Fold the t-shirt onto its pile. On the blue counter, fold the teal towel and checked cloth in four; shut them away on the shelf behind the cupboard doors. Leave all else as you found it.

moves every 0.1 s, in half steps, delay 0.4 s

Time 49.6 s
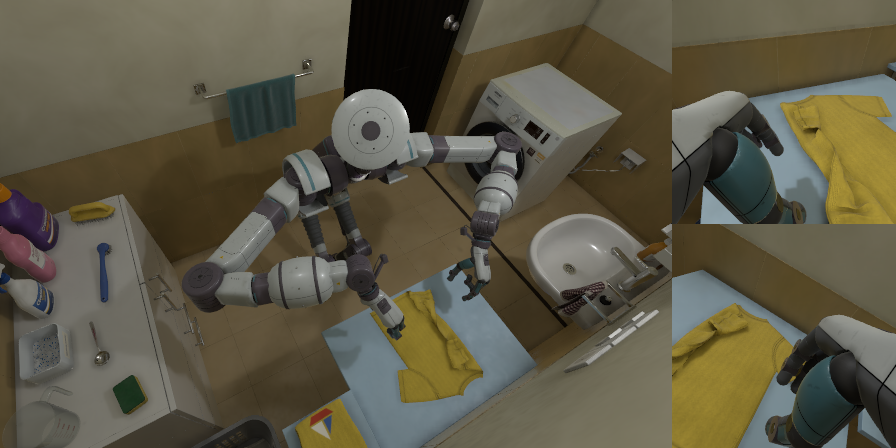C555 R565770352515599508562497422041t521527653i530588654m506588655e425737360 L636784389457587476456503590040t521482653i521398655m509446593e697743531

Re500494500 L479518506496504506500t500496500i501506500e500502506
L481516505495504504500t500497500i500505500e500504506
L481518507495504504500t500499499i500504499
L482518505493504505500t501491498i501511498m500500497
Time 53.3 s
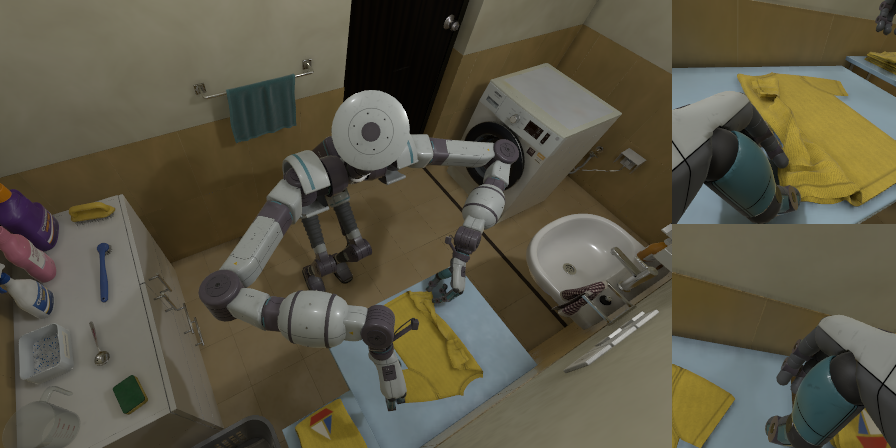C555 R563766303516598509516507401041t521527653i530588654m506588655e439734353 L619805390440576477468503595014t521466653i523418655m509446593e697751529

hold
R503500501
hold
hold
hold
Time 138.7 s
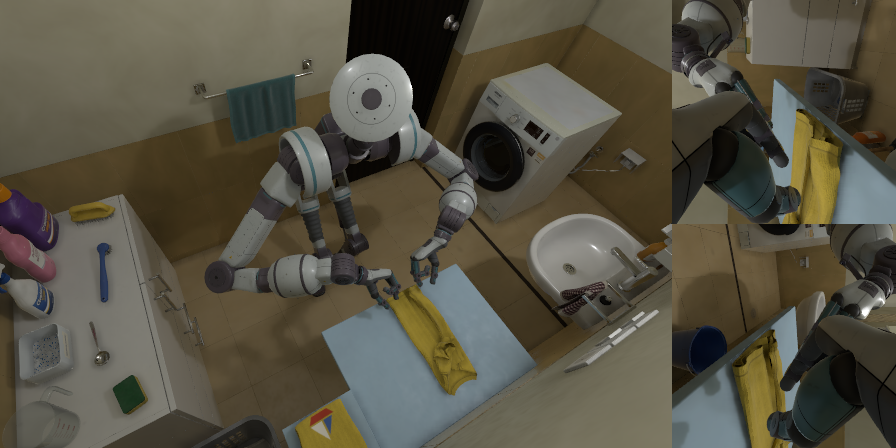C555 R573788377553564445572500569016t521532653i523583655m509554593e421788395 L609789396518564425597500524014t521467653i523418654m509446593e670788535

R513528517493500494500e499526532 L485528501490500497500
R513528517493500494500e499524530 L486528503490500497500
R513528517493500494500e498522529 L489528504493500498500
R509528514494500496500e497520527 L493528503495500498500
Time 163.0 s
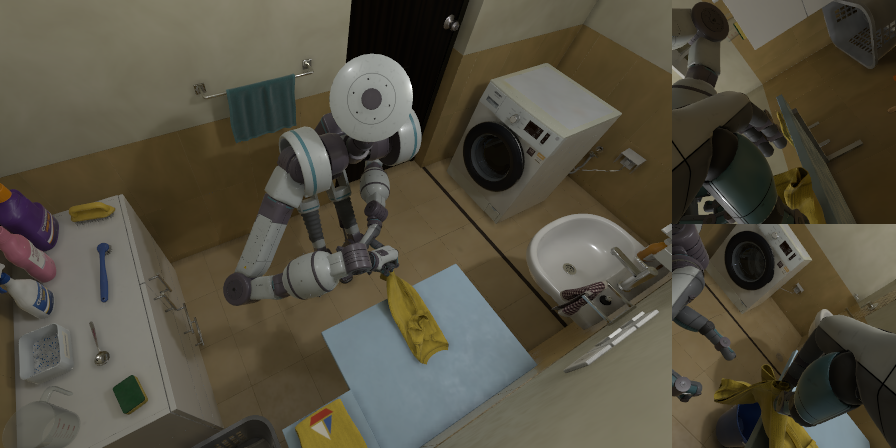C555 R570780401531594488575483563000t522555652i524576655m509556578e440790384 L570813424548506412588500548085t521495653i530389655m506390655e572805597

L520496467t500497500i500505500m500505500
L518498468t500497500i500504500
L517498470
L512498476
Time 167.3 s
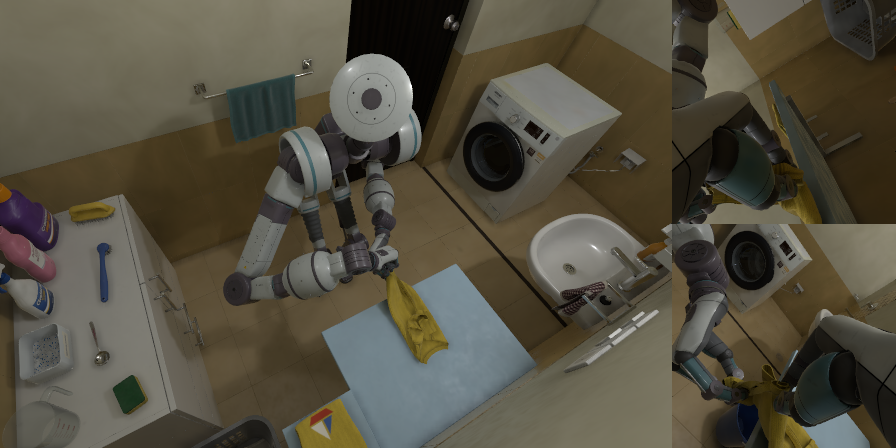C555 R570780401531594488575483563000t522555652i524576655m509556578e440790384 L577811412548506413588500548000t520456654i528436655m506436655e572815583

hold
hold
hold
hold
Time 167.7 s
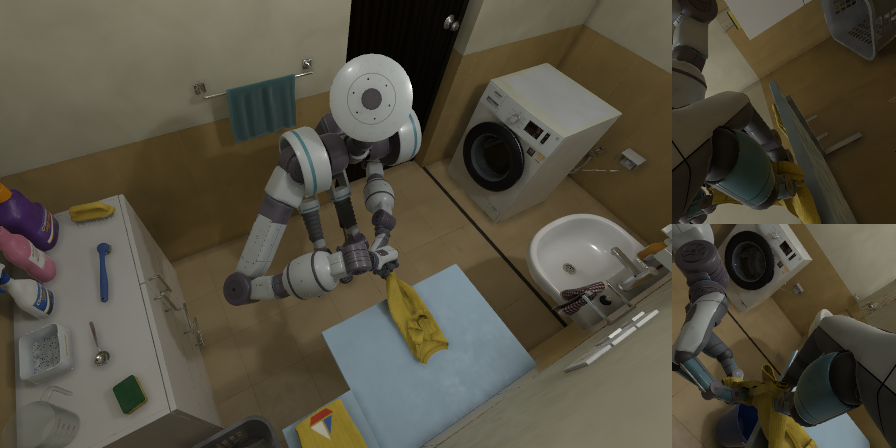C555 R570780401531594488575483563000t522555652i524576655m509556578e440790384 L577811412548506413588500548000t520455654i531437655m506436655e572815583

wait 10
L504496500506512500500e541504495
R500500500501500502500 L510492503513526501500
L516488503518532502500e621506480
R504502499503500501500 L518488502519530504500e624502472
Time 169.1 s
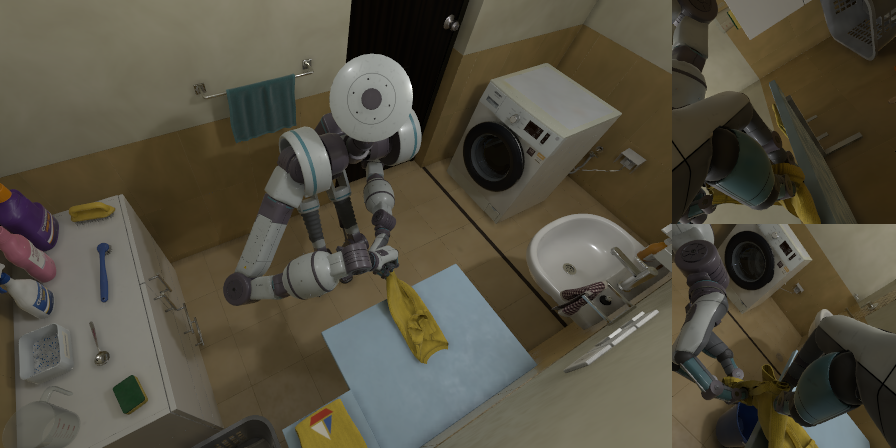C555 R570780401531594488575483563000t522555652i524576655m509556578e440790384 L577811412548506413588500548000t519455654i532438655m506436655e572815583

L513488501517530504500e631496467
L513490501516532503500e640488462
R499500498 L515488501516532503500e637480456
R501500497 L515486501518532502500
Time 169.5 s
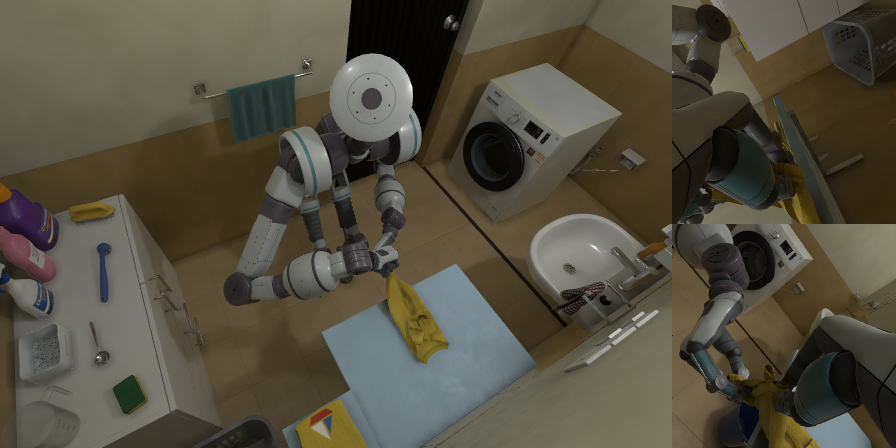C555 R570780401531594488576483563000t522555652i524576655m509556578e440790383 L578810412533515407594498533000t519455654i532438655m506436655e587816581

L515488499518530502500
L515488499519530504500
R499500498503500501500 L516486498519528504500
L516482498520526503500
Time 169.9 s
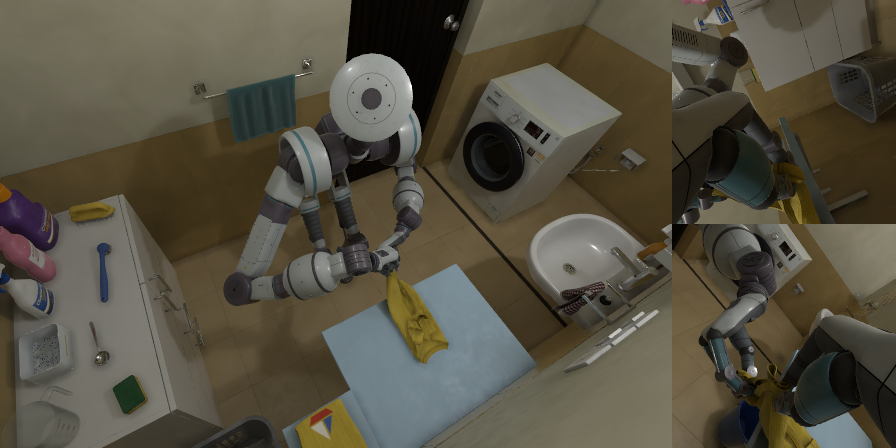C555 R570780400531595489576483563000t522555652i524576655m509556578e440790383 L580807412512526404599497512000t519454654i532438655m506436655e613814575

R500498496503500501500 L516476496526520501500
R500498496503500501500 L515470494530514501500
R500498494505500502500 L516466492534510500500
R500498496505500502500 L518464491536508499500
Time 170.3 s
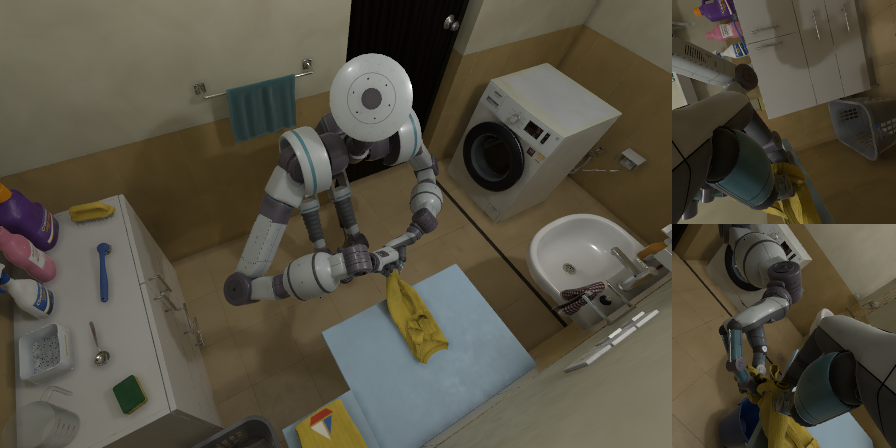C555 R570780400530595490576483563000t522555652i524576655m509556578e440790383 L582805412493538408600499492000t519454654i532439655m506436655e637808564

R500496494505500502500 L520462490537506497500
R500496494 L518462491537504497500
R501494491505500502500 L517460489535504497500
R503492490505500502500 L517460487533504498500
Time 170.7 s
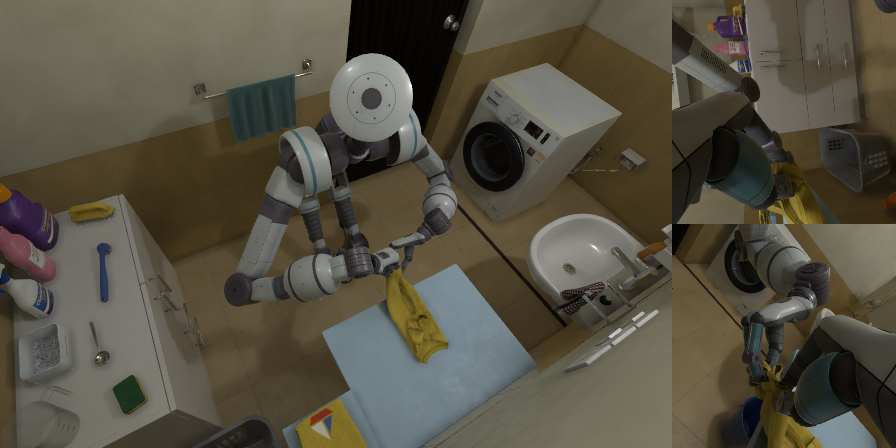C555 R570780399529595492576482563000t522555652i524576655m509556578e441789383 L585799412485557419598502483000t519454654i532439655m506436655e651804549

R505488485508500503500 L517458483528502500500
R506484483508500503500 L516456479524500502500
R509480479508500505500 L514456475520500501500
R510476477508500505500 L513454474518498502500e511484427
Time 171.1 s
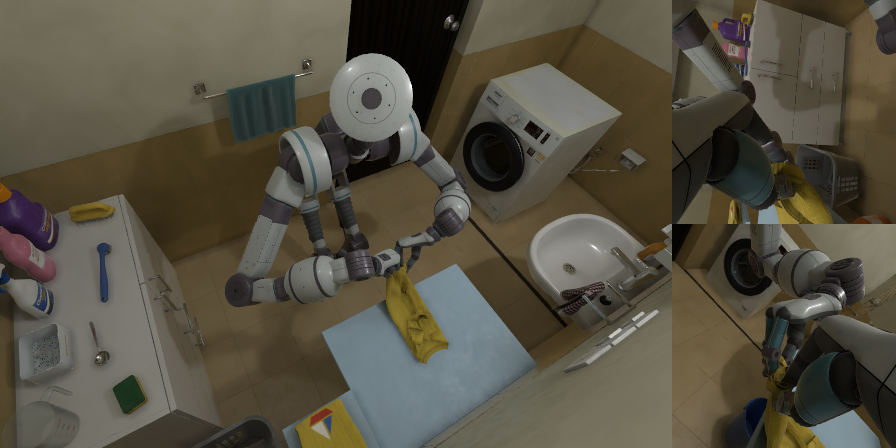C555 R570779398527596495576481562000t522555652i524576655m509556578e442789382 L589792411484576437598505481000t519454654i532439655m506436655e661799530

R510476475510500505500 L513454474516498503500
R510476475510500505500 L513454474516498503500
R512478474510502505500 L515456471513500501500
R514478469509502507500 L517460466513500501500
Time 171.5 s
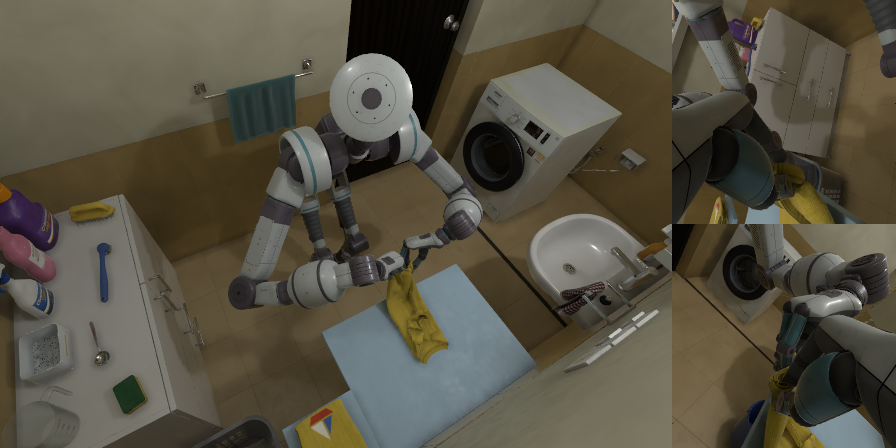C555 R572775395524597501577480561000t522555652i524576655m509556578e445787379 L592783407483585450598509482000t519454654i532439655m506436655e666794514

R518482463511500507500 L519466461516500503500
R520482458511500507500 L520472456516500503500
R523486453511500507500 L522478451514500503500i496518492
R523486448511500507500 L523480448514500503500
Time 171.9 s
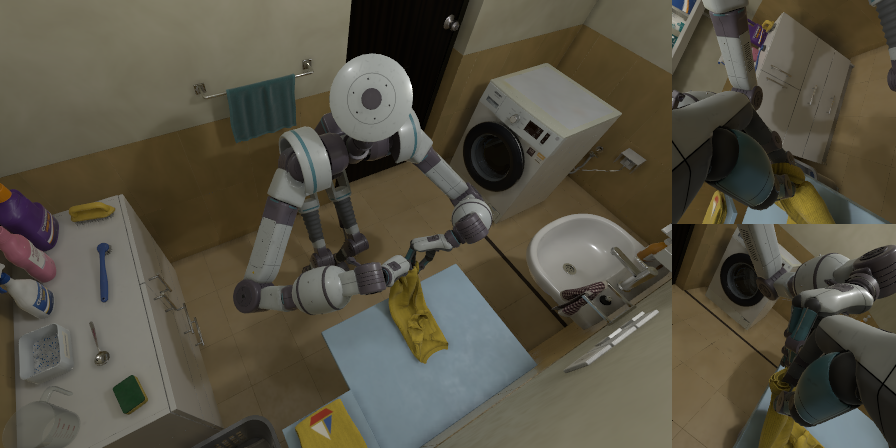C555 R574770390521597508578478559000t522555652i524576655m509556578e451785375 L595774402482589459598513484000t519454654i532439655m506436655e669790500

R525486448513500506500 L523482447514500503500
R523486448514500508500 L523482447513500501500
R526490450512500508500 L523486447513502501500
R525496448511502507500 L524492446512502504500
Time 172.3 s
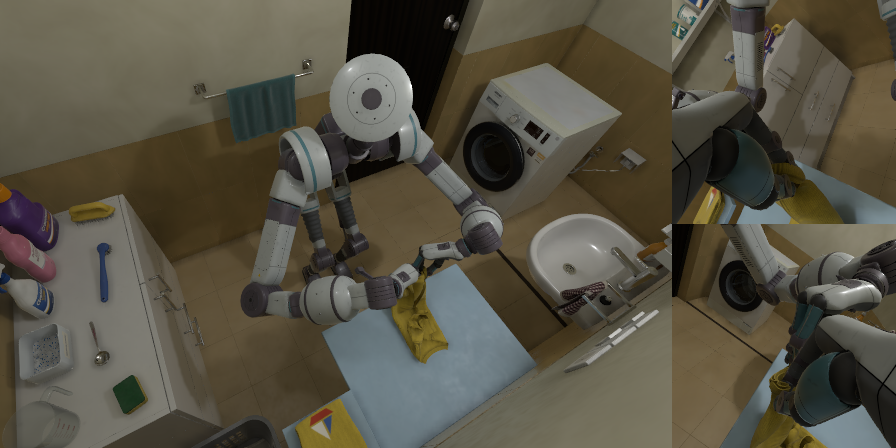C555 R578767381516597516579478558000t522555652i524576655m509556578e458782370 L599769393479593469597517485000t519454654i532439655m506436655e669785487

R525506448511502507500 L526502445512500504500
R526514443511500507500 L526510445510500503500
R526522443511500507500 L526520443510500503500
R526526443513500506500 L526526443510500503500
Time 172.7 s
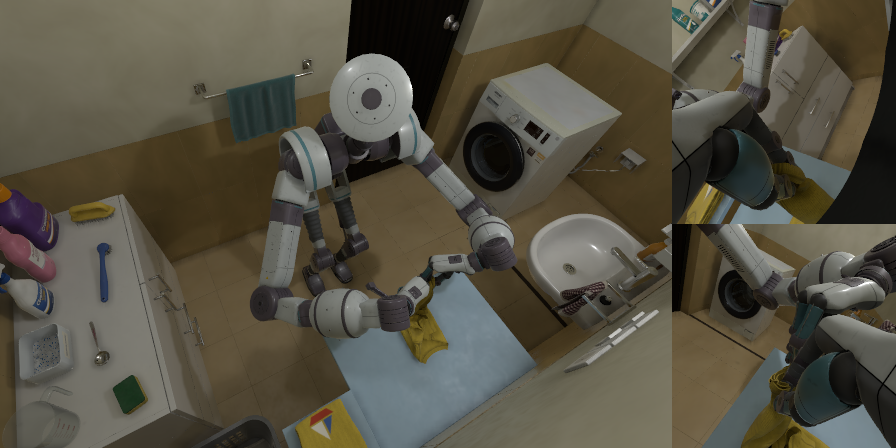C555 R583764371511596525580477556000t522555652i524576655m509556578e467779366 L604766382477595479597521486000t519454654i532439655m506436655e668780475

R526530445511500507500 L526528443508500503500
R526528445511500507500 L526526443508500503500
R525528448511502507500 L525528448508500503500
R522530451511502507500 L524528450508500503500
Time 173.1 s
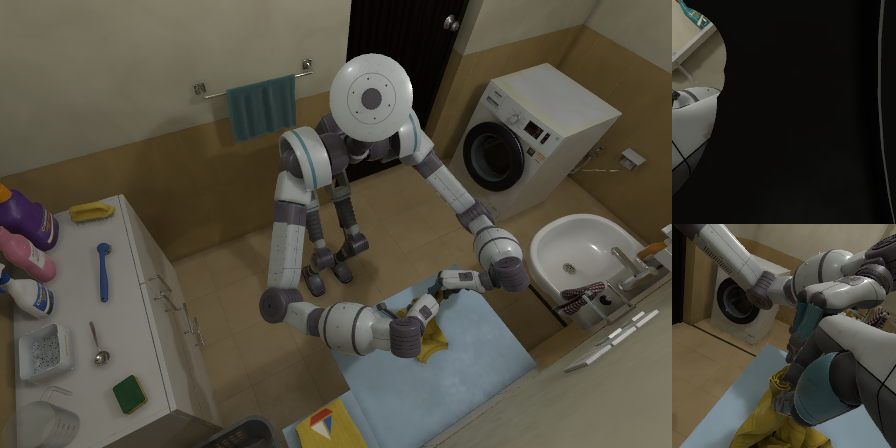C555 R589767360506594534581475553000t522555652i524576655m509556578e475777364 L609769371473595487596525487000t518454654i532439655m506436655e665777465

R519532459508500505500 L520530458505500502500
R515532466507500506500 L517532466504498500500
R513536474506500504500 L513534472504498500500
R512534476506500504500 L512532476
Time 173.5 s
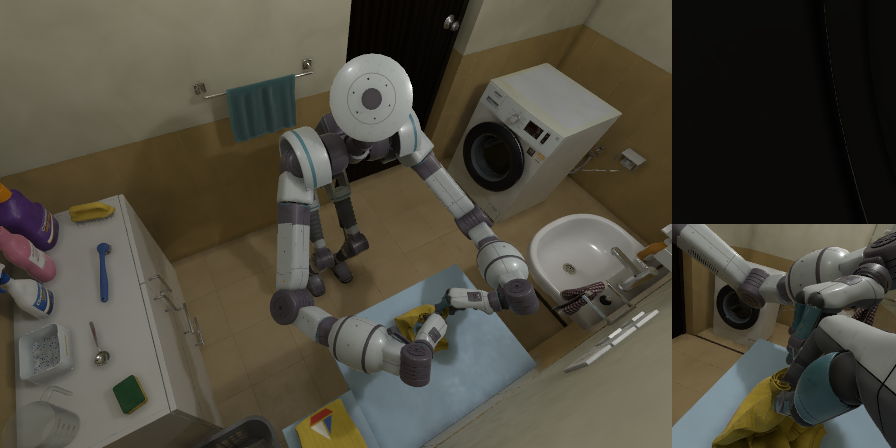C555 R594773349502590543582474551000t522555652i524576655m509556578e484775363 L614774360470595493595530488000t518454654i532439655m506436655e661775457

R510536477505500502500 L510534477503500501500
R510536477505500502500 L512534476503500501500
R509538479506500504500 L512534476503500501500
R509538477506500504500 L512534476503500501500
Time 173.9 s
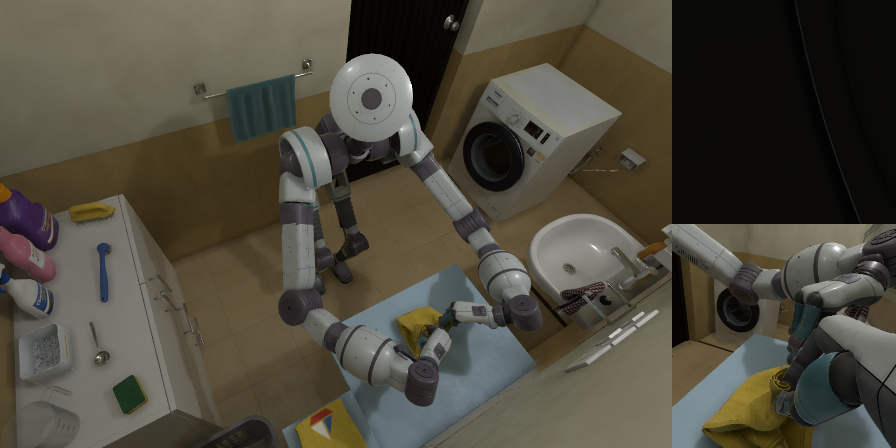C555 R597780342499588548583474549000t522555652i524576655m509556578e491774362 L617781354468595497594532490000t518454654i532439655m506436655e658774452

R511538479504500505500 L510534477505500502500
R509534479504500505500 L511532479
R506520487 L508520486
R502508495 L502508495
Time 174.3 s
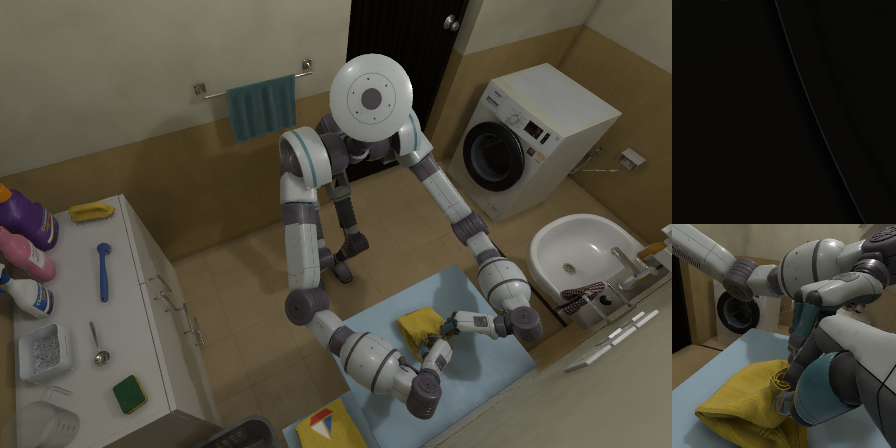C555 R599788338497585552584474548000t522555652i524576655m509556578e497773363 L620788349466594500594534490000t518454654i532439655m506436655e655774448

hold
R498498501500500500500
hold
hold
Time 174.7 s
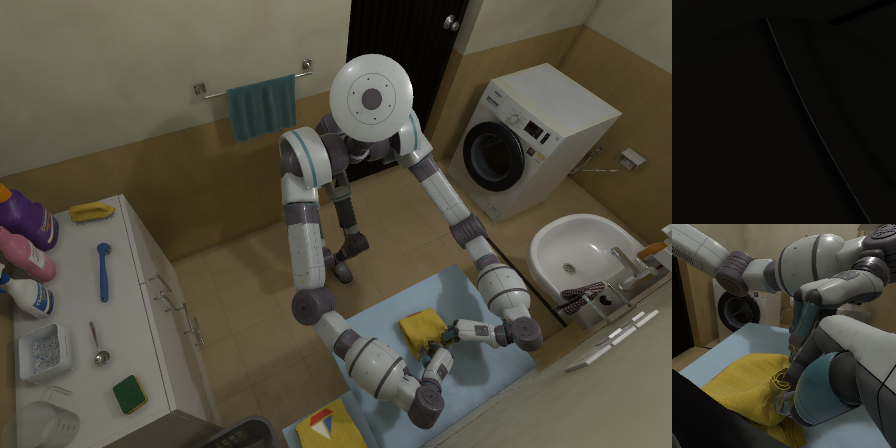C555 R601794334495583555584474547000t522555652i524576655m509556578e502772363 L622794345465594502593535491000t518454654i532439655m506436655e652773444

R501508497 L503506497e504494500
R502514495 L505512496
R504518494 L507514495
R502516493 L505516496
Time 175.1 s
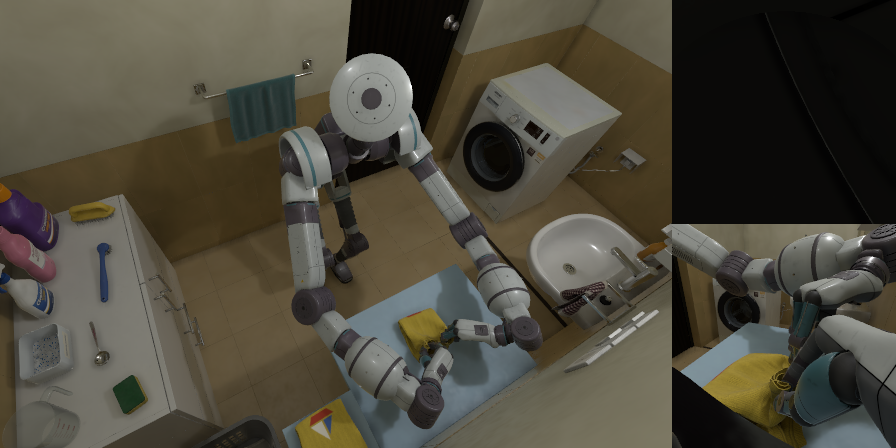C555 R601793334495583555584474547000t522555652i524576655m509556578e502772363 L621794345465594501593535491000t518454654i532439655m506436655e652773444

R502518493 L505516496
R502516493 L506514498
L504508499
R500504500 L502504499
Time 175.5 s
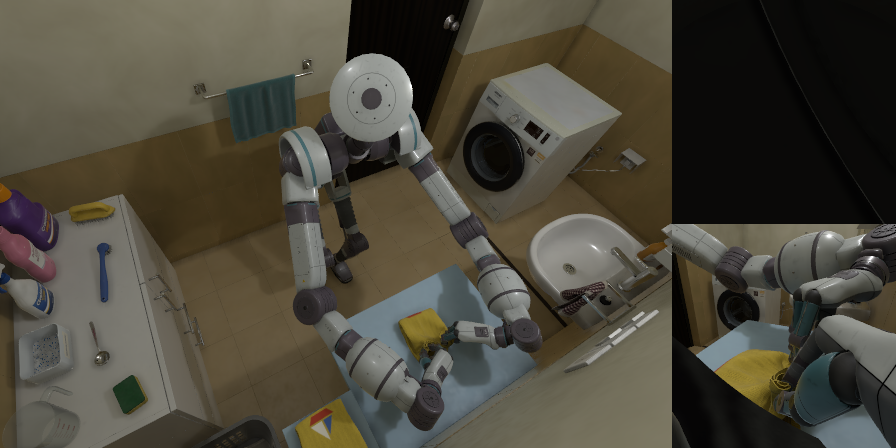C555 R602796333495583555584474547000t522555652i524576655m509556578e504772363 L622796345465594501593535491000t518454654i532439655m506436655e652772444

hold
hold
hold
R499500498i505474490 L502500499t506470488
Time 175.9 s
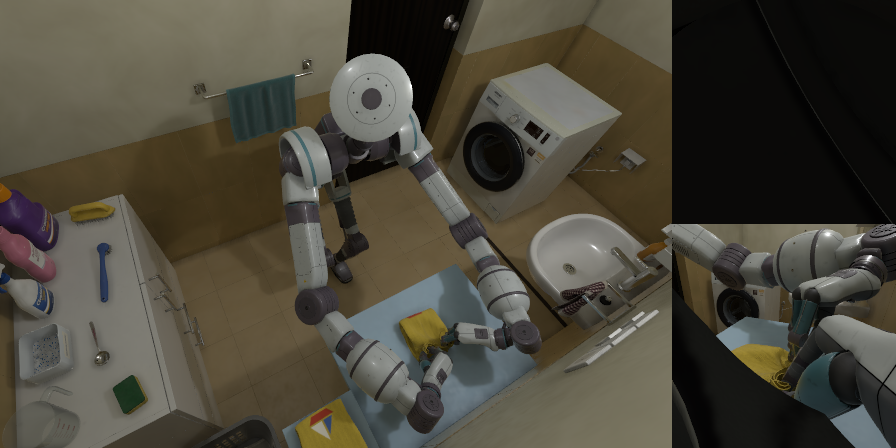C555 R602799332495583555584474547000t522555652i524576655m509556578e505772363 L623798344465594501593535491000t518454654i532439655m506436655e652772444

R501498497t502513494i503481493m500500502 L504498499t505480493i497509496m500503497
R501498497t500493499i500496498m500498508 Lt504498498i498490501m500491499
R501498497t499480501i498506500m500496511 L503496497t503512500i499482501m500488500
R500498496t500478501i499509500m500499511 L503496497t504516500i499480499m500487499
R500496496t500480501i499511501 L502496495t502517501i499484499m500487500
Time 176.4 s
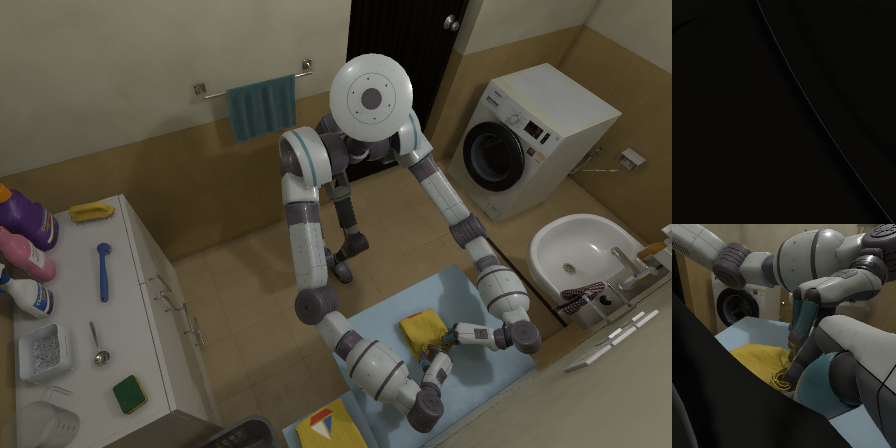C555 R602799332495584555584474547000t522555652i524576655m509556578e505772363 L623799344465594501593535491000t518454654i532439655m506436655e652772444

R500496496t500492500i499504500m500502504 L503498497t500507500i499492499m500492500
R500496496 L503498497t500501500i500498500
Rt500502500i500499500
R501498497 L501498497
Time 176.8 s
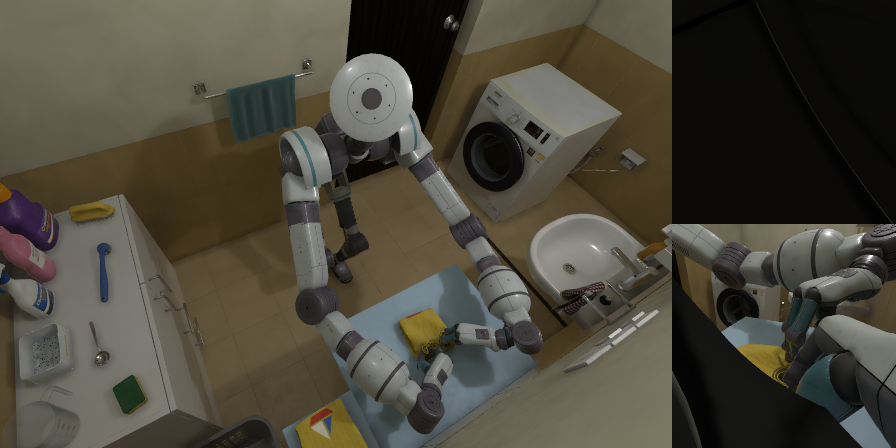C555 R602798332495584555584474547006t521540653i523579654m509553589e506771363 L624798344465594501593535491017t521461653i530424655m506424654e652772443

hold
hold
hold
hold
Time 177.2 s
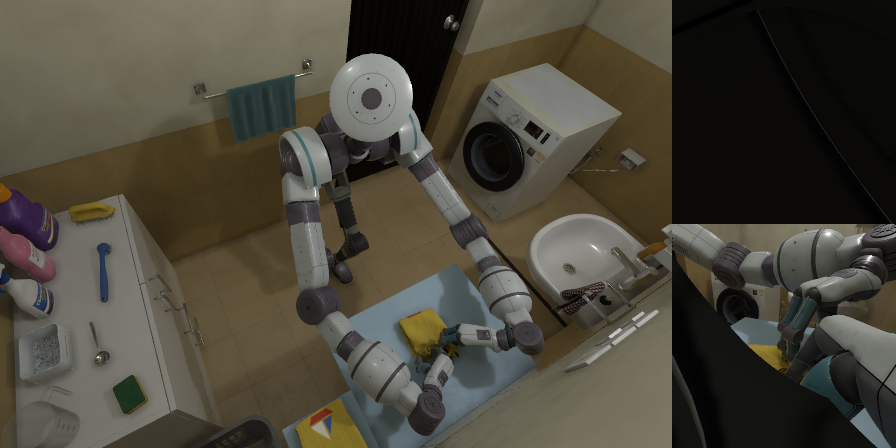C555 R602798331495583555584474547017t522532653i523584655m509555593e506770363 L624797343465594501593535491031t522468653i530416654m506416654e651771442

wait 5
R499492498495500498500 L507488502499496498500
R496482495491500493500e478494493 L514474503499490498500
R493472494486500490500 L523462504499484496500
R493466494481500488500 L524456508497480497500
R491460493476500488500 L523458510498478494500
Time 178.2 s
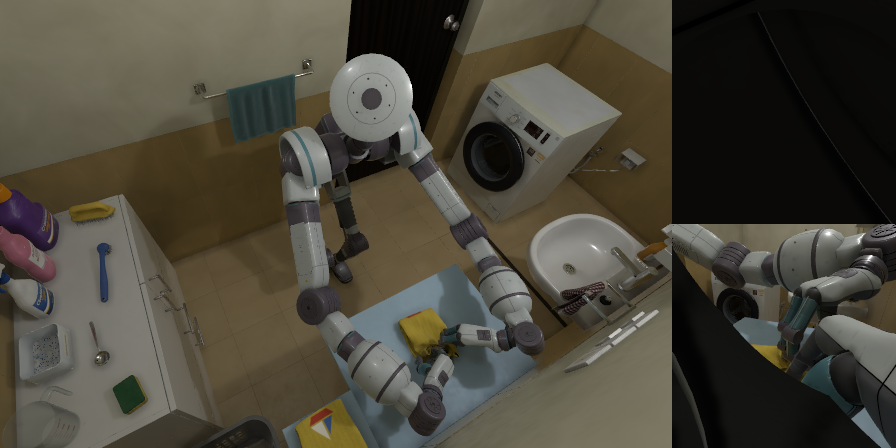C555 R602797331495584555584475547016t522533653i523584655m509555593e506770362 L624797343465594501593535491031t522468653i530416654m506416654e651771442

R488458492476504488500 L523462515500476496500
R482462498479512491500 L517470517501474497500
R478468504483518494500 L513476518501474497500
R476474511489524498500 L512480521503474497500
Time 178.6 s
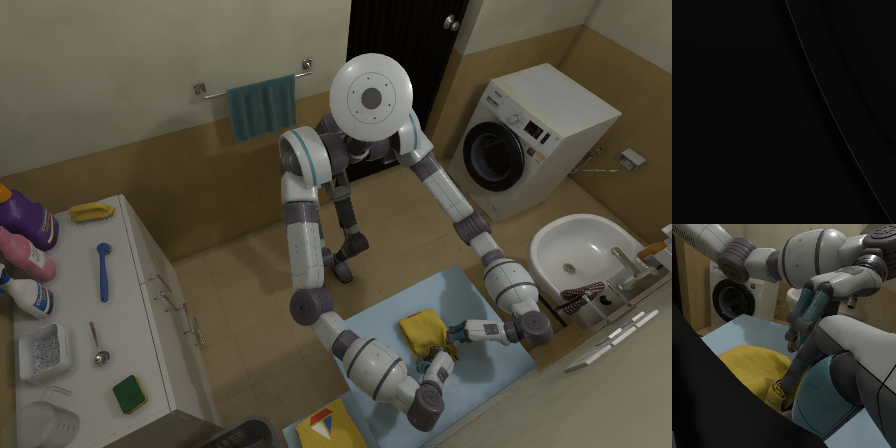C555 R601792329501590544583474550016t522533653i523584655m509555593e501769361 L629789344468595496595532502031t522468653i530416654m506416654e656770446

R475478514492526501500 L512480521504474499500
R476486516496528501500 L512484521504474499500e528506545
R476484516496528500500 L512484519504474499500
R477486517496528500500 L512482519503474497500
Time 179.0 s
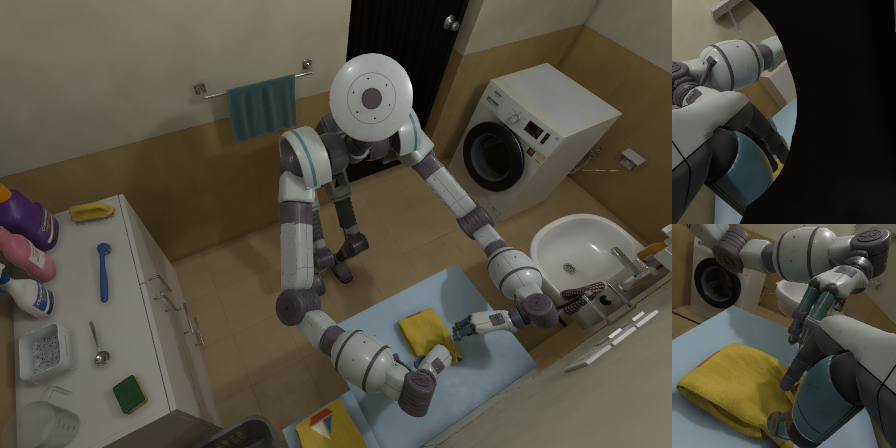C555 R598784328509595530586477546016t522533653i523584655m509555593e490771361 L633783347473596492594528520031t522468653i530416654m506416654e662772455

R476482516494528502500 L510482520503474497500
R476484516494528502500 L512482521503474497500
R476484516496528501500e440500510 L512482521504474499500
R478486515496528501500 L512482521504474499500
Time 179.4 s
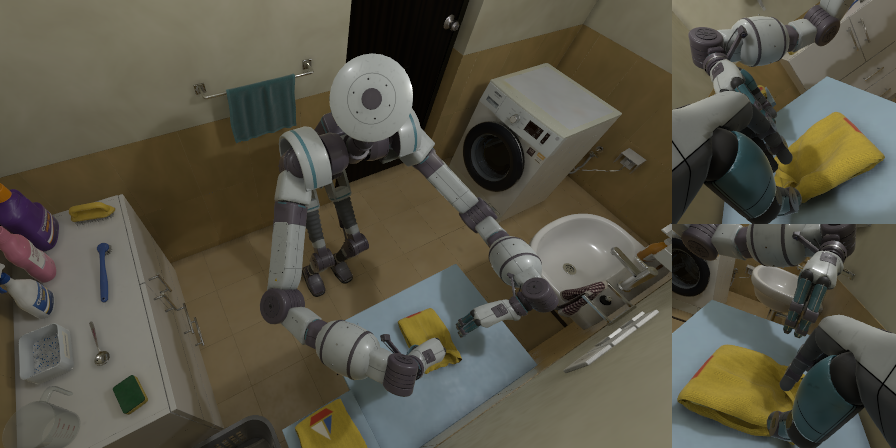C555 R593780331514596524593479529016t522533653i523584655m509555593e476775363 L635780351476597490589526538031t522468653i530416654m506416654e667774464

R478484515494528502500 L510482520504474499500
R477484517494528502500 L512482519503474497500
R476482516494528500500 L512482519503474497500
R476484516494528500500 L512482519503474497500
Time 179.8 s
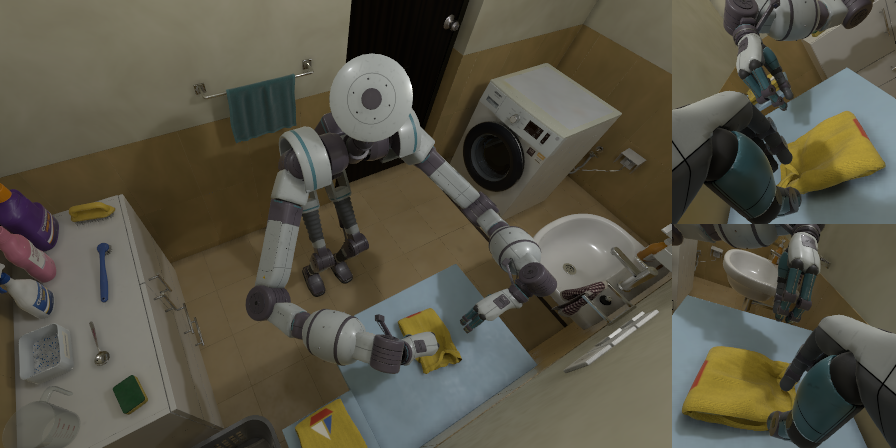C555 R588777334517597518598481510016t522533653i523584655m509555593e464776365 L638776355480597488580523555031t522468653i530416654m506416654e671774473

R476486516494528502500 L510482520503476497500
R478484515494528502500 L512482519503476497500
R478484515494530502500 L512482521506474498500
R478482515494530502500 L512484521506474498500
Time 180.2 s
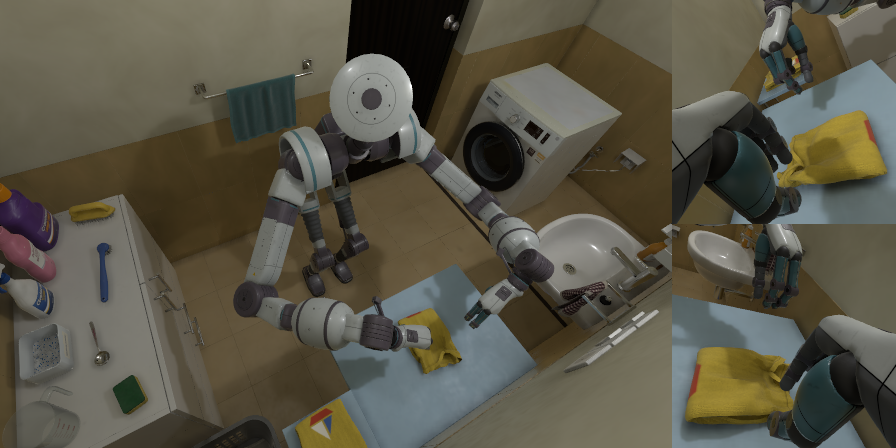C555 R583774337519598510598482491016t522533653i523584655m509555593e454775367 L640772359485598488569519570031t522468653i530416654m506416654e675773480

R478482515494528502500 L510482520503474497500
R478482515494528502500 L512482519503474497500
R478484515494528502500 L512482519503474497500
R478484515494528502500 L512482519505474496500
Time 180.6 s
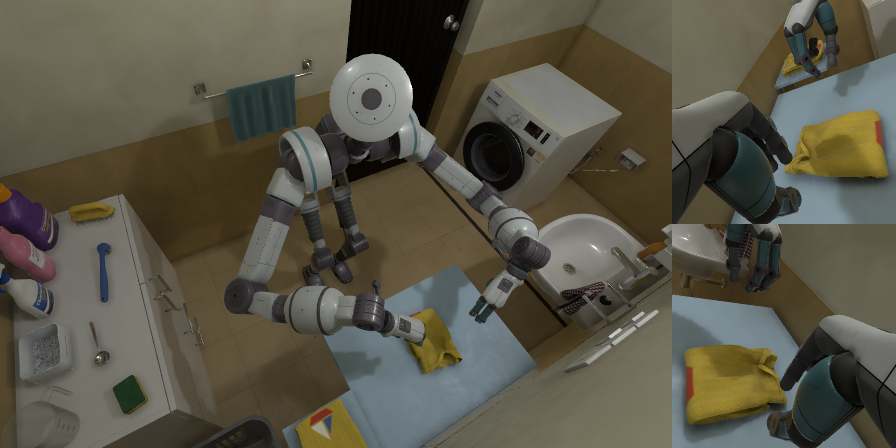C555 R579770340519598503594483471016t522533653i523584655m509555593e446774369 L643768364489599488555516582031t522468653i530416654m506416654e678772486

R478486515494528502500 L512482519505474496500
R478486515495526504500 L511484517503476497500
R480486514495524504500 L510486515503478497500
R485488512496520501500 L507488512504482499500
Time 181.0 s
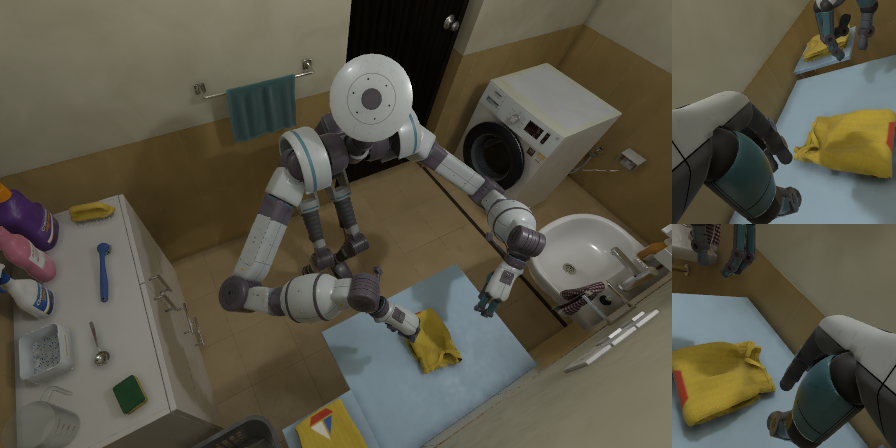C555 R574767342517598496587483453016t522533653i523584655m509555593e442773370 L645764368494599489539513591031t522468653i530416654m506416654e680769492

R490490508498514501500 L505490509504488499500
R495496504498508501500 L504496505501494497500
R498498501
L500500500500500500500
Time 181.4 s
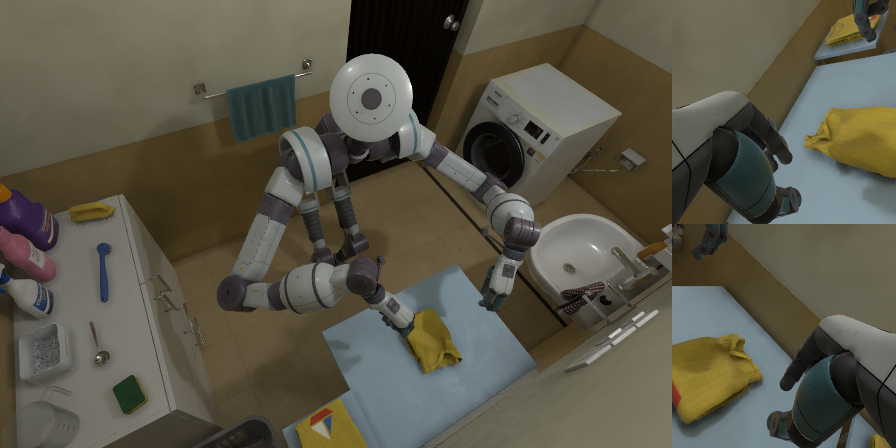C555 R569764345515598490577482439016t522533653i523584655m509555593e441772370 L648761371497600491523509597031t522468653i530416654m506416654e682767495

hold
hold
Rt500495501i500507501m499500504
Rt499481503i500522503m499502523
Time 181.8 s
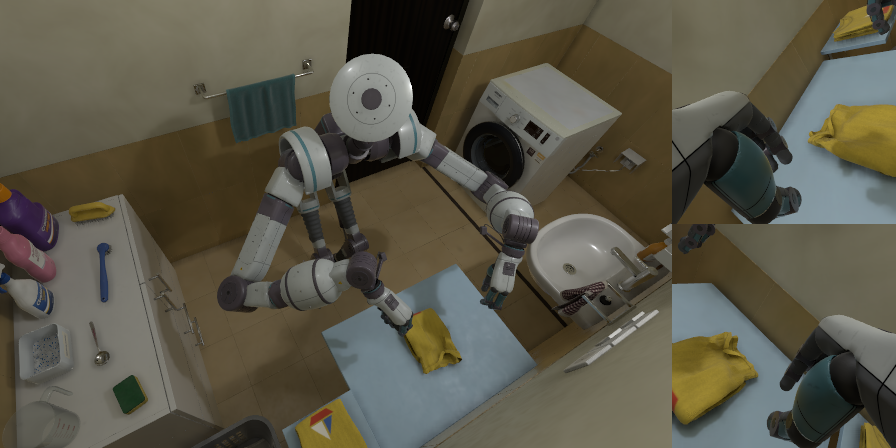C555 R568763346514598488574481435016t522533653i523584655m509555593e441772370 L648760372499600492519508598031t522468653i530416654m506416654e683766495

Rt500467502i503532502m497527551
Rt500463499i505533499m497566555
Rt501473497i507526496m498565538
Rt500483496m500545512
Rm501521500
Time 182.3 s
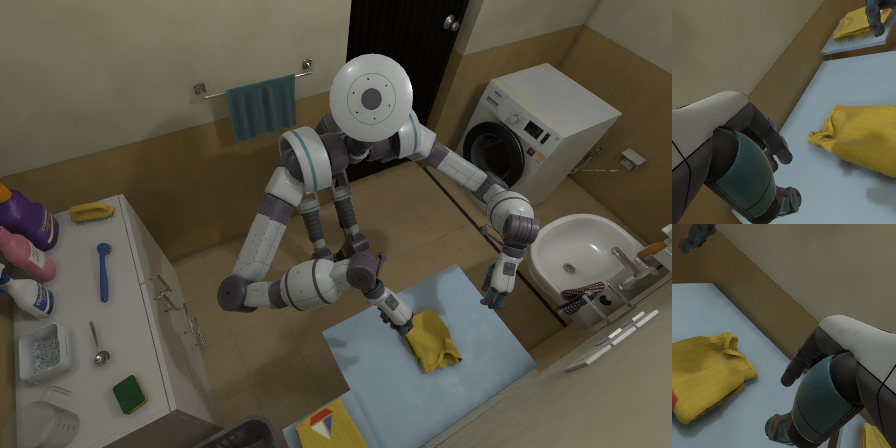C555 R568763346514598488574482435033t521522655i523597657m508554606e441772370 L648760372498600492520508598031t522468653i530416654m506416654e683766495

Rm500511499
hold
R503502501t500507501i500498501m500495500
R507506508497502499500t500511501i500494501m500490500
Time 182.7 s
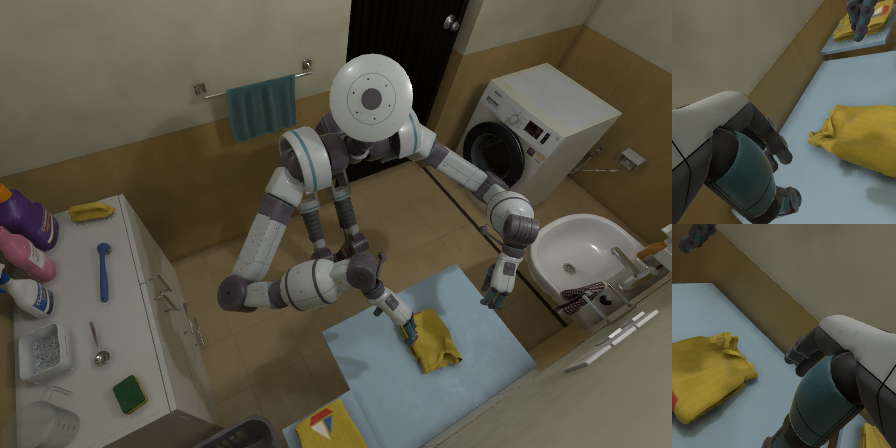C555 R568763346514598488574482435115t521489653i530629654m506621655e441772370 L648760372498600492520508598031t522468653i530416654m506416654e683766495

R514512514497506497500t500513501i500491501m500487500
R521516522494508496500t500512500i500490500m500489500
R526520529492510495500t500511500i500490499m500489500
R529524532492512495500t500511500i500490499m500489500
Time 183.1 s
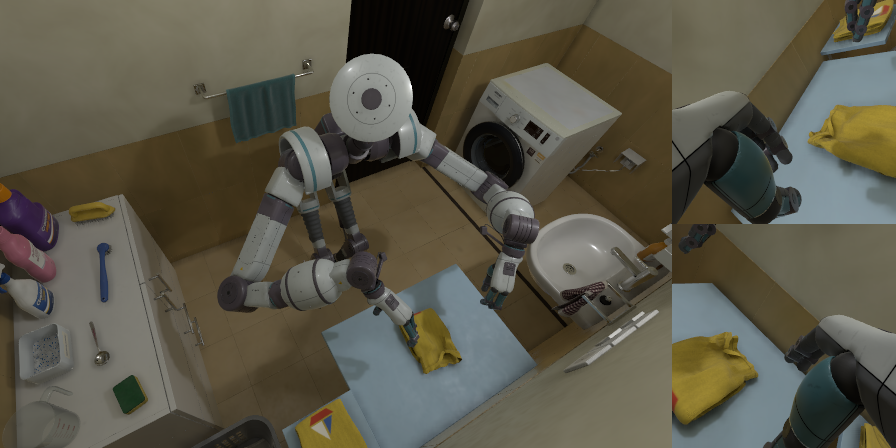C555 R569763346514598488574481435116t521490652i530628654m506626654e441772370 L648760372498600492520508598031t522468653i530416654m506416654e683766495

R532526533491514493500t500509500i500490500m500489500
R534528534489514493500t500507500i500489500m500490500
R535528536489514493500t500505500i500493500m500495500
R534526534489514493500t500504500i500494500m500496500
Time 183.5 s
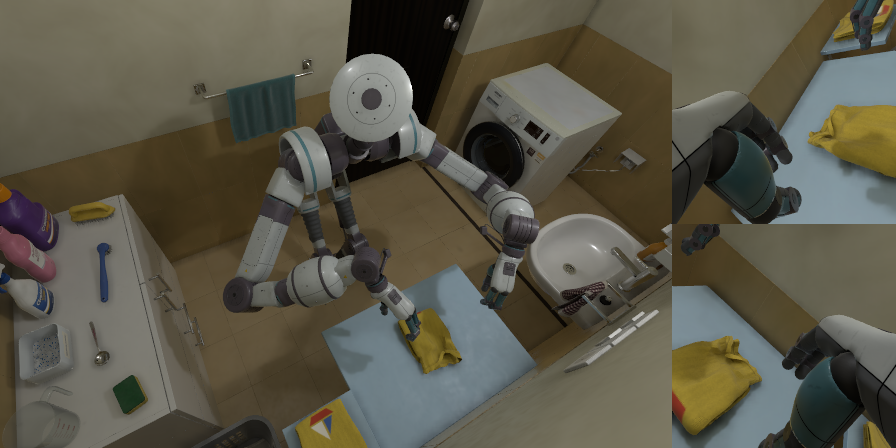C555 R573767350516597483569476432087t521505653i530615654m506611654e444776371 L648760372498600492520508598031t522468653i530416654m506416654e683766495

R532528535491514493500t500500501i500499500m500500501e539536517
R532526535491512493500t500507500i500494500m500497500
R532526535489512493500t500501500i500498500m500499500
R532528535489512493500t500506499i500496500m500497499
